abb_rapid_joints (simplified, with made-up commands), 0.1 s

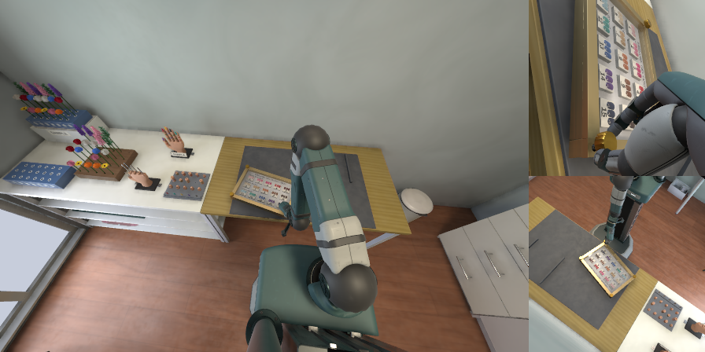R joints -17 65 137 -62 -25, 392 100 72, 16 -22 -96, 80 60 0, 9, tips 15 30 124, 16 64 125, 7 45 63. Torso joints 807. Base. Camera 11 181 967, 56 6 -83, 11 -99 0
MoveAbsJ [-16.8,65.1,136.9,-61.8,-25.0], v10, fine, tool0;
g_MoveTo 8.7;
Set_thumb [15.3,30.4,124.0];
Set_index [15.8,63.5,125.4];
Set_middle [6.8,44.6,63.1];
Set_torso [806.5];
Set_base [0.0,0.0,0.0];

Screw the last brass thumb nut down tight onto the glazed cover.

MoveAbsJ [-16.8,66.0,136.1,-61.8,-25.0], v40, fine, tool0;
g_MoveTo 0.0;
Set_thumb [16.2,41.0,121.1];
Set_index [17.2,52.8,122.5];
Set_middle [6.8,44.6,63.0];
Set_base [0.1,0.0,0.0];
